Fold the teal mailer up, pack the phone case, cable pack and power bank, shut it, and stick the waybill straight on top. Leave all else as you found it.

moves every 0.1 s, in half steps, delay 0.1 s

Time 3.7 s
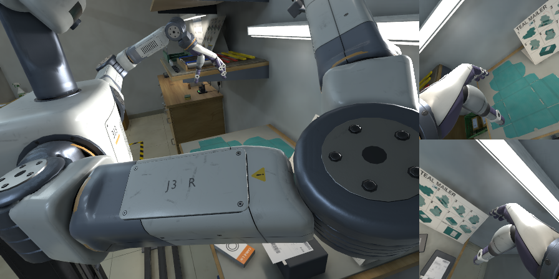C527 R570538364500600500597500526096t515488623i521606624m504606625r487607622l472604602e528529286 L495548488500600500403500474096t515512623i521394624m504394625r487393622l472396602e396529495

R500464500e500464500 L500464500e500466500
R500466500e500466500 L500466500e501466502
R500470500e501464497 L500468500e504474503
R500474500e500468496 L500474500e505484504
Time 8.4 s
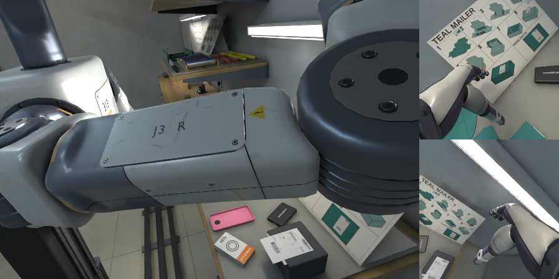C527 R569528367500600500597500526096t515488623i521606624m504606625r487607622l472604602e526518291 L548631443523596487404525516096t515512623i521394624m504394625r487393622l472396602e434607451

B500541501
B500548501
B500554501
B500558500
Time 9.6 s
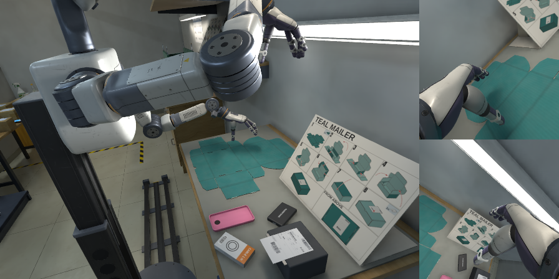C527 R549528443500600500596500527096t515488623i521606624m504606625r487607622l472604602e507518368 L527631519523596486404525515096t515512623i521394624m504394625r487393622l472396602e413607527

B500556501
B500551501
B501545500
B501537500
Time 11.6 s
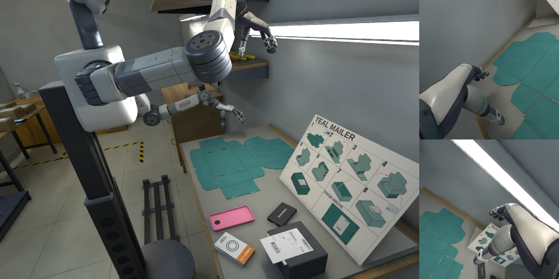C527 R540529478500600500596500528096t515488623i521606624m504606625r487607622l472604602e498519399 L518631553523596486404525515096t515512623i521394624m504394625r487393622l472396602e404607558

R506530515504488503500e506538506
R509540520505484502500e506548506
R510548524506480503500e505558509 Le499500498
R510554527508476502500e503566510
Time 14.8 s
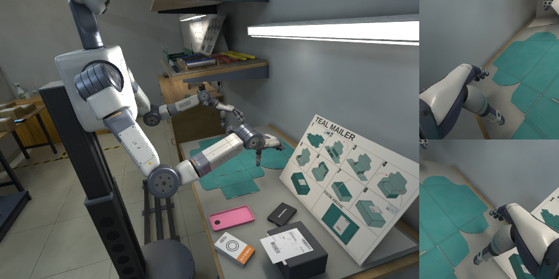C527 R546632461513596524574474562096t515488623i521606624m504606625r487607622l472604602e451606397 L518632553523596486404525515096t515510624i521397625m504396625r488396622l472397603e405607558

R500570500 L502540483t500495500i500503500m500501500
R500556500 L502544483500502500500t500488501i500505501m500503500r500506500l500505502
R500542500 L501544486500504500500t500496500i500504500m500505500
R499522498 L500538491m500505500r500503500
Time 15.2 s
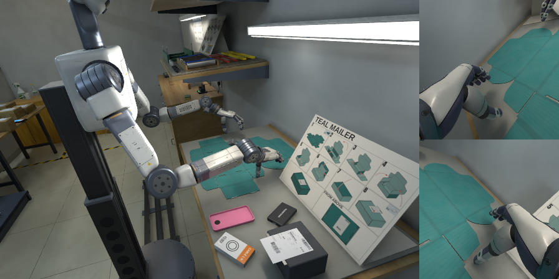C527 R546648461512596524575475562096t515488623i521606624m504606625r487607622l472604602e449607399 L519641549523596486405525517071t515494625i521410626m504406625r488409622l472408608e404609555

L500530496t500500499i500499500m500501500
L501524497t500484499i500507500m500505500
R500504500 L502520499t500501500i500501500m500502500
L500520500i500499500
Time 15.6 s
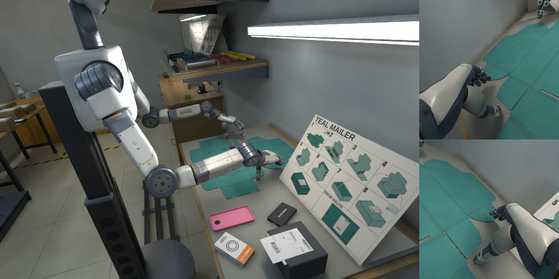C527 R546649461512596523575475562096t515488623i521606624m504606625r487607622l472604602e450607399 L519647548523596485405525518057t515486624i521415626m504412625r488411622l472409609e404609554

L500518500
hold
L500506500
hold
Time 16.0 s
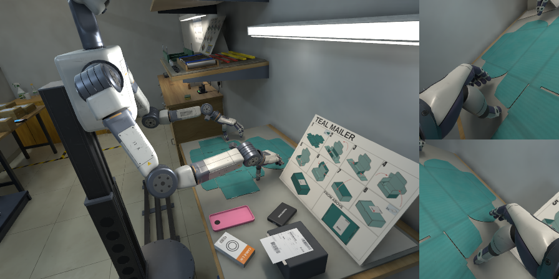C527 R546649461512596523575476562096t515488623i521606624m504606625r487607622l472604602e450607399 L519650548523596486405525518066t515493625i521412626m504412625r488411622l472409609e404609554

Lt500502500
R496504502 L499506498
R482502505502498499500 L489504488499502498500
R465502507502496499500t501499500 L473502478496504497500t500503500
R441500504506492499500 L449502473495508498500
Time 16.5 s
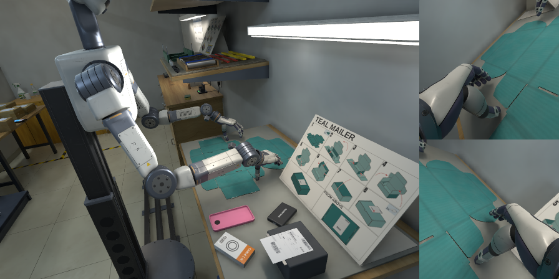C527 R543649462512596524574475563096t513489623i521606624m504606625r487607622l472604602e447608398 L517649546523596485405526519066t514493624i521412626m504412625r488411622l472409609e401610554

R419500497509486500500 L429502472494512497500
R395500490512480498500t504497499e427504444 L402500473492518493500t502504500
R377498486515474499500e416496431 L384500473488524490500e390492527
R375498482517474498500t505497499e418490430 L382500474486524491500e391484526
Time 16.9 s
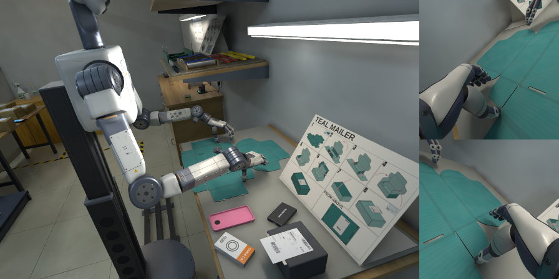C527 R523648460510594532565469570096t513489623i521606624m504606625r487607622l472604602e433609387 L498649541525594477410531529067t514494625i521412626m504412625r488411622l472409609e384609558

R388498485515476499500 L393500478486522491500e405480521
R419500489511484499500t504498500 L423502482490516494500t503503500e431482516
R452500491509490500500 L454502490494510497500e460488510
R490500490 L486500507
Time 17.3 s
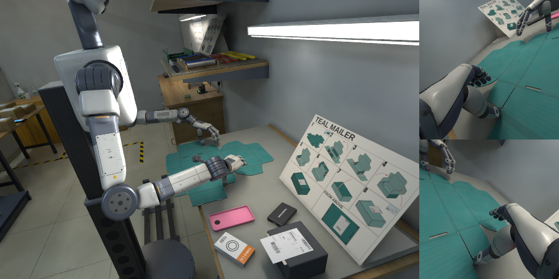C527 R506647458507591540555463575096t516487623i521606624m504606625r487607622l472604602e422606378 L482648537527591468415538537067t514494625i521412626m504412625r488411622l472409609e369606561

R514498488503498501500 L506498520
R516498492 L509498518t501503499
R507498496t498501500 Lt499501500
Rt497501500 Lt498499500
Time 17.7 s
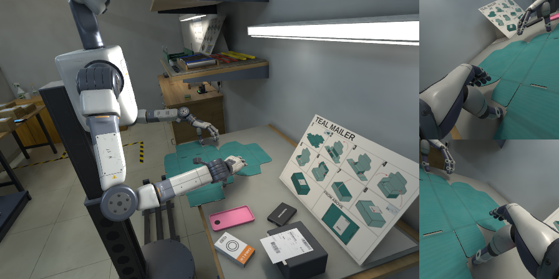C527 R508647456506591541555462575096t518487623i521606624m504606625r487607622l472604602e424605377 L483648540526591467415538537070t517497624i521412626m504412625r488411622l472409609e370606563

Rt497501500 Lt498498500
L500500500t499498500
hold
R498486501 L500486500
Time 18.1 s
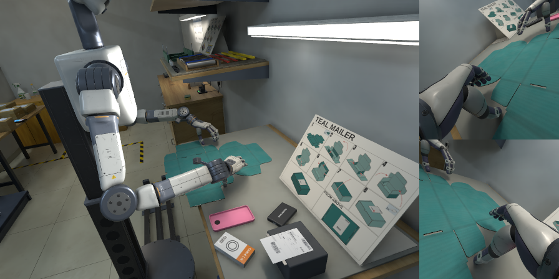C527 R508647456506591541555462575096t515488623i521606624m504606625r487607622l472604602e424605377 L482648540526591467415538537068t515495624i521412626m504412625r488411622l472409609e370606563

R495462503498498501500 L495462498
R472460511491496505500 L472454494499504498500
R439486521479492511500 L437472488495510496500
R413514528470490516500 L411490482492512493500
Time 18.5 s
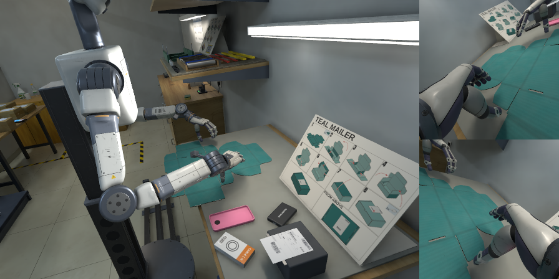C527 R501642458501594535554470579096t515488623i521606624m504606625r487607622l472604602e423604374 L476641538526590465417539539068t515495624i521412626m504412625r488411622l472409609e364603565

R406524532468488517500e483510516 L401500480492514493500
R410530532471490518500 L400502478492514493500e418470482
R424534527474492516500 L400504478492514493500e422470476
R448536516481494510500 L403506479491514496500e427470473
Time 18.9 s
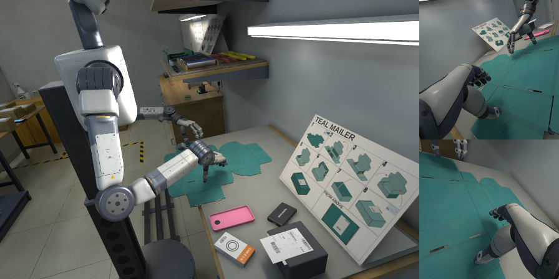C527 R482648463488598514550494586096t515488623i521606624m504606625r487607622l472604602e420606378 L455641533527586457423546545068t515495624i521412626m504412625r488411622l472409609e346596562

R475536509491496505500 L405506478491514496500
R495528503 L415504480493512495500
R499518498 L431504485495510496500
L457504491496508497500
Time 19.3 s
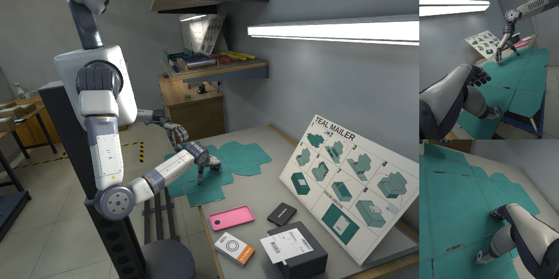C527 R479652464487599511549497587096t515488623i521606624m504606624r487607622l472604602e418607379 L437641529527583451429551549068t515495624i521412626m504412625r488411622l472409609e333590556

R500514500 L483502498
hold
Rm499501502
hold
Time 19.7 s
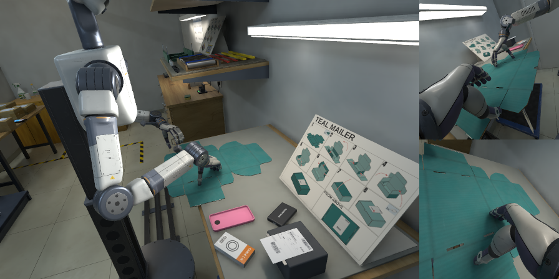C527 R479652464488599511549496587096t515487623i521606624m504606624r487607622l472604602e418607379 L434641529526582450430552549068t515495624i521412626m504412625r488411622l472409609e332589556

hold
Rt500501500
L505502502
hold
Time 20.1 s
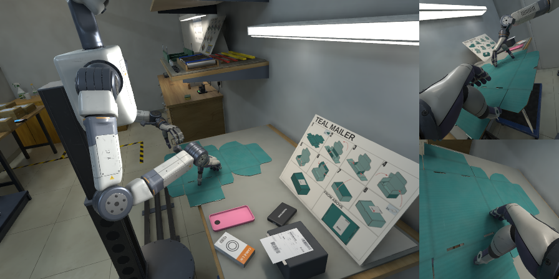C527 R479651464488599512549496587096t515487623i521606624m504606625r487607622l472604602e418607379 L434641528526582450430552549068t515495624i521412626m504412625r488411622l472409609e332589556

Rm499502501 L503502501
Rt500501500
Rt500502500
hold
Rt500502500
Rt501503501m499503501
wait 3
Rt500503501
Rt500502500
Rm499503500
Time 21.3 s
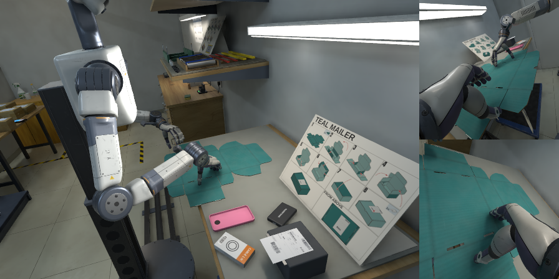C527 R479651464488599511549496587096t516490623i521606624m504606625r487607622l472604602e418607379 L434642528526582450430552549068t515495624i521412626m504412625r488411622l472409609e332589556

hold
Rt500503501
hold
hold
hold
Rt500502500
hold
hold
Rt500502501
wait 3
Rt500501500
hold
Rm498503501
hold
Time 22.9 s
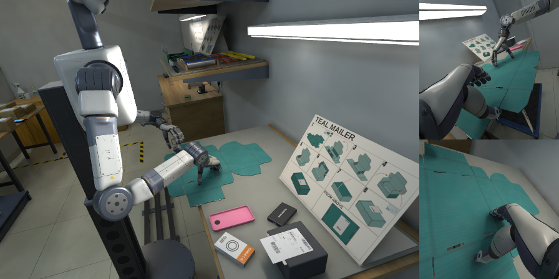C527 R479651464488599512549496587096t515491623i521606624m504606626r487607622l472604602e418607379 L434642528526582450430552549068t515495624i521412626m504412625r488411622l472409609e332589556

hold
hold
Rm499503500
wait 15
Rm500503500
hold
hold
hold
Rt500501500
Rm499503501 L503502501
L503520501
L504542498
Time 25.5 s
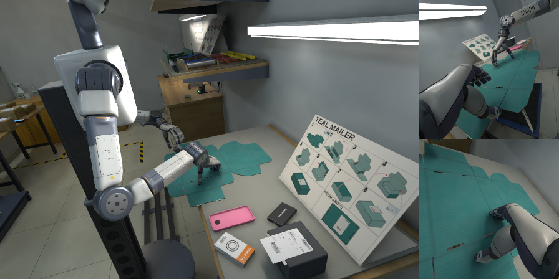C527 R479651464487599511549496587096t516491623i521606624m504607625r487607622l472604602e418607379 L435642528526582450430552549068t515495624i521412626m504412625r488411622l472409609e333590555

L507560492
L509566484
Rm499503501 L510548472
L512520462
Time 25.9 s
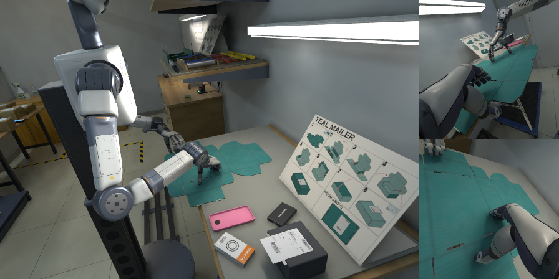C527 R479651464488599511549496587096t516491623i521606624m504606625r487607622l472604602e418607379 L435653526526582450430552549068t515495624i521412626m504412625r488411622l472409609e336594552

L510486468
Rm499503500 L508458480503500501500
L506442486506500503500
L508438480507500505500t501498500
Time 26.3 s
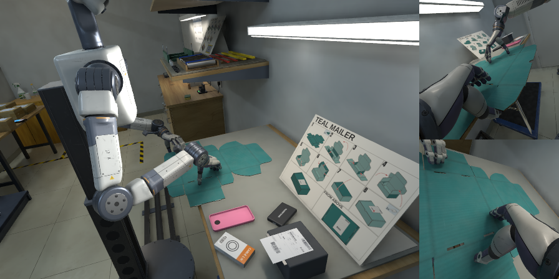C527 R479651464488599511549496587096t516491623i521606624m504606625r487607622l472604602e418607379 L437650520526583451430551550069t514496624i521412626m504412625r488411622l472409609e334593551

L511444469509500504500
L513452457509500504500
L518464448509500504500
L520476440509498504500t501498501
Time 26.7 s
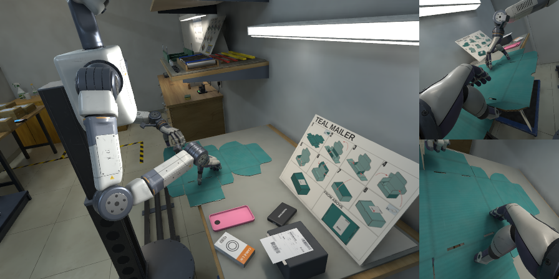C527 R479651464488599511549496587096t516491623i521606624m504606625r487607622l472604602e418607379 L438639512523587457429545554068t514495624i521412626m504412625r488411622l472409609e334592554

L519494438509498504500
L519510438509500504500
L518524441509500504500t502498500
L517536446509500504500
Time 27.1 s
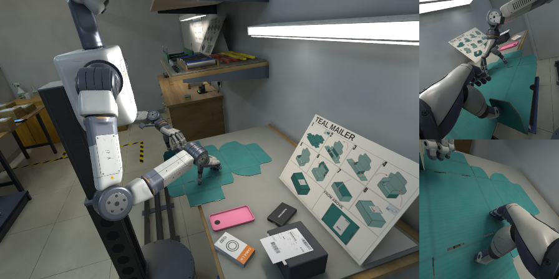C527 R479651464488599511549496587096t516491623i521606624m504606625r487607622l472604602e418607379 L442638500520591463427539556068t514495625i521412626m504412625r488411622l472409609e337598545

L513544457508500502500t502498500e514522445
L510546472508500502500
L507512483
Rm499503501 L507466487
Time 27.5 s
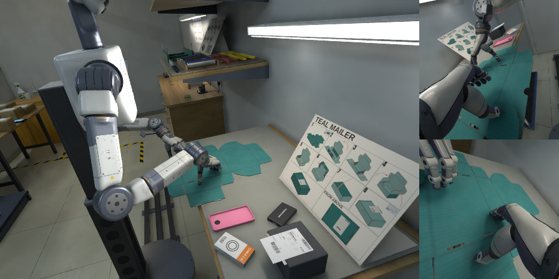C527 R479651464488599511549496587096t516491623i521606624m504606625r487607622l472604602e418607379 L444646492518593468426535558067t516494625i521412626m504412625r488411622l472409609e340601537

L508432502t500499500
L511416526e505504504
L527424551495494498500t499501500e516506521
R501514502m499503500 L545444569486488496500e526510536
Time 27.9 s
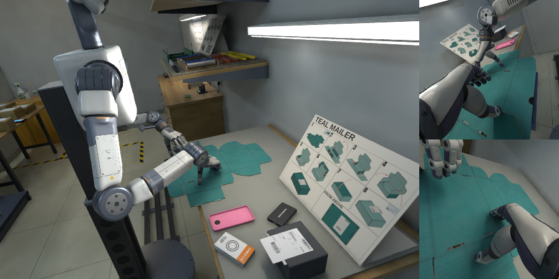C527 R479651464488599511549496587096t516491623i521606624m504607626r487607622l472604602e418607379 L446632494519593469426534558066t516493625i521412626m504412625r488411622l472409609e341602537

R497498504497498504500 L559466577479486495500e531512542
R491476505501498502500 L565478581477484494500e535512536
R477468512512500498500t500498500m500501500 L571484582476480493500e537512528
R460476514523500492500t500496500m501498500 L567488580477480492500e538514521
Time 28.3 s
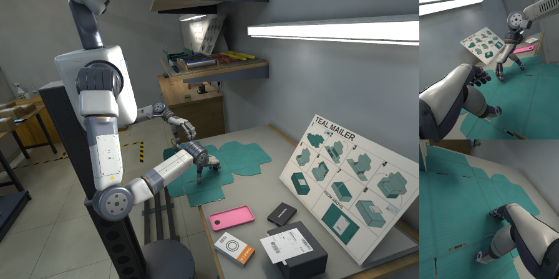C527 R478648465488598513548495588096t516492623i521606624m503609626r487607622l472604602e416606378 L458624510526587458422545543067t515494625i521412626m504412625r488411622l472409609e348605544

R449484516529500487500m501497500 L563498580479480491500e540514515
R448486516531500486500t500498500 L561510581481482490500e541514510
R450488517532502488500 L562518583484482491500e544516506
R453492518530502489500 L563520584485484492500e549518503
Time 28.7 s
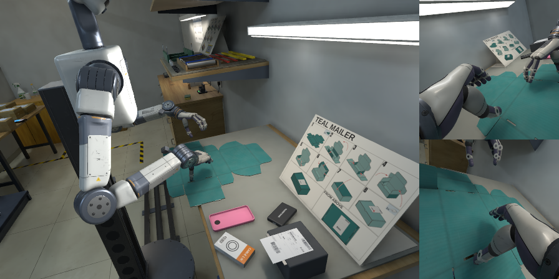C527 R468645469496594533547473584096t515488623i521606624m504607626r487607622l472604602e403602372 L472624526538577449421555525067t515494625i521412626m504412625r488411622l472409609e357608547

R463502515522500491500 L563524584485484492500
R477514508514500493500 L557530578485484492500
R488522504 L543552559489486492500
R496522502 L526576532495492496500
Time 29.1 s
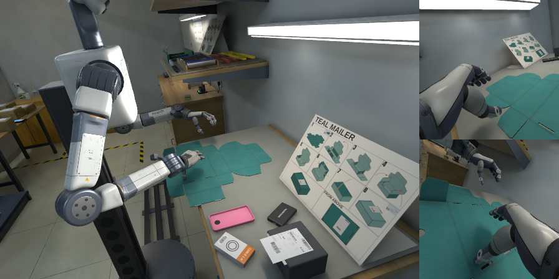C527 R461645472502589546545458579096t515487623i521606624m504607626r487607622l472604602e400599368 L485630543548569446422562509067t515494625i521412626m504412625r488411622l472409609e369611547

R500516500 L511582512499496498500
L504570503
Rt500501500 L499544498
hold
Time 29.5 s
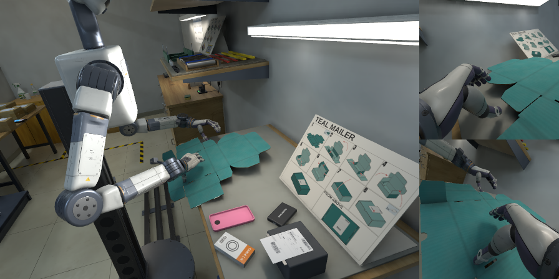C527 R461648472502589546545458579096t515487623i521606624m504606626r487607622l472604602e401599368 L488645546551567446423563506067t515494625i521412626m504412625r488411622l472409609e374613543

hold
R500502500t499500500
hold
hold
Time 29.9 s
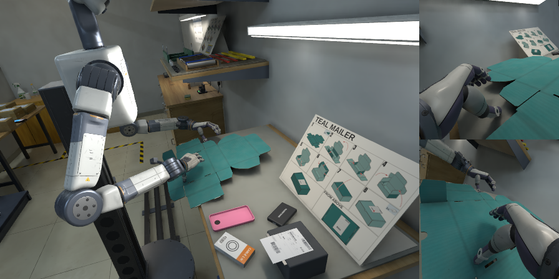C527 R461648472502589546545458579096t515488623i521606624m504606626r487607622l472604602e401599368 L487646546551567446423563506067t515494625i521412626m504412625r488411622l472409609e374613543

hold
L497500499
hold
L500500500
